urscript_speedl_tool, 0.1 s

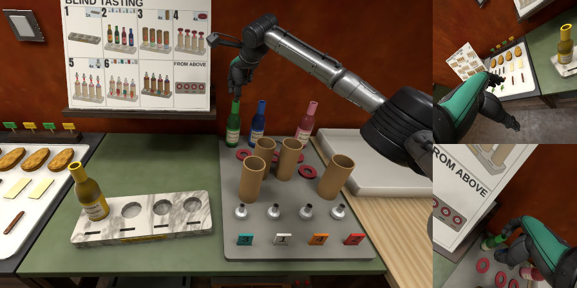R 68 288 619, -2 100 -2, -12 1 99, 44, tips 15 17 124, 23 76 126, 7 76 125, -10 40 66, -21 39 60. L -486 295 137, 0 100 0, 37 0 -93, 96, tips 15 12 123, 21 -106 124, 4 -106 125, -13 -107 122, -28 -104 102. Base. Head -22 33. Camera 537, 2 62 78, 100 -4 0

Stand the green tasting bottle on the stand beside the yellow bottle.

speedl(in_tool([-0.042, 0.095, 0.045, 0.00, 0.00, 0.00]), a=5) # right
rq_move(138) # right
set_thumb([0.000, 0.000, 0.000]) # right
set_index([0.000, 0.000, 0.000]) # right
set_middle([0.000, 0.000, 0.000]) # right
set_ring([0.000, 0.000, 0.000]) # right
set_little([0.000, 0.000, 0.000]) # right
speedl(in_tool([0.000, 0.000, 0.000, 0.00, 0.00, 0.00]), a=5) # left
rq_move(0) # left
set_thumb([0.000, 0.000, 0.000]) # left
set_index([0.000, 0.000, 0.000]) # left
set_middle([0.000, 0.000, 0.000]) # left
set_ring([0.000, 0.000, 0.000]) # left
set_little([0.000, 0.000, 0.000]) # left
set_base([0.000, 0.000, 0.00])
set_head([0.00, 0.00])
